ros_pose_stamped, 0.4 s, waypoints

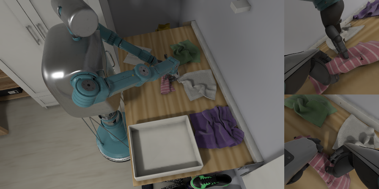R 471 90 814, -53 21 -82, 84 -3 -55, 14, tips 16 33 123, 21 62 125, 4 62 124. L 462 153 798, 9 -12 -99, -100 2 -10, 33, tips 15 -25 124, 21 -71 125, 4 -73 125. Base. Camera 257 -713 1915, 1 55 -84, 98 -18 -11
right_pose: {position: {x: 0.4712, y: 0.0900, z: 0.8140}, orientation: {x: -0.706, y: -0.642, z: 0.131, w: 0.267}}
right_gripper: {position: 0.0142}
right_thumb: {thumb_x: 0.0157, thumb_y: 0.0328, thumb_z: 0.1235}
right_index: {index_x: 0.0209, index_y: 0.0617, index_z: 0.1246}
right_middle: {middle_x: 0.0042, middle_y: 0.0624, middle_z: 0.1242}
left_pose: {position: {x: 0.4618, y: 0.1526, z: 0.7977}, orientation: {x: 0.696, y: -0.714, z: 0.076, w: 0.010}}
left_gripper: {position: 0.0329}
left_thumb: {thumb_x: 0.0147, thumb_y: -0.0246, thumb_z: 0.1237}
left_index: {index_x: 0.0213, index_y: -0.0715, index_z: 0.1252}
left_middle: {middle_x: 0.0043, middle_y: -0.0734, middle_z: 0.1249}
base: {forward: 0.0000, left: 0.0000, turn_left: 0.000}

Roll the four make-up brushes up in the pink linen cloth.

right_pose: {position: {x: 0.4706, y: 0.0890, z: 0.8128}, orientation: {x: -0.706, y: -0.643, z: 0.132, w: 0.266}}
right_gripper: {position: 0.0322}
right_thumb: {thumb_x: 0.0147, thumb_y: 0.0221, thumb_z: 0.1244}
right_index: {index_x: 0.0211, index_y: 0.0707, index_z: 0.1256}
right_middle: {middle_x: 0.0042, middle_y: 0.0704, middle_z: 0.1253}
left_pose: {position: {x: 0.4619, y: 0.1526, z: 0.7977}, orientation: {x: 0.696, y: -0.714, z: 0.076, w: 0.010}}
left_gripper: {position: 0.0313}
left_thumb: {thumb_x: 0.0150, thumb_y: -0.0250, thumb_z: 0.1235}
left_index: {index_x: 0.0213, index_y: -0.0701, index_z: 0.1251}
left_middle: {middle_x: 0.0043, middle_y: -0.0721, middle_z: 0.1247}
